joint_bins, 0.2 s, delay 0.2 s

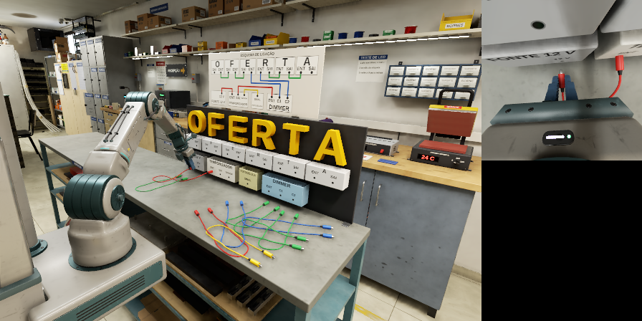R joints -37 53 -2 68 -22 40 52, 678 377 913, 43 -1 -90, -3 -100 0, 12. Torso joints 518. Base. Camera -177 -680 1363, 73 61 -29, 65 -76 2

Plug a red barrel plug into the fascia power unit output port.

130 131 129 122 129 130 125 0 128 128 128 128
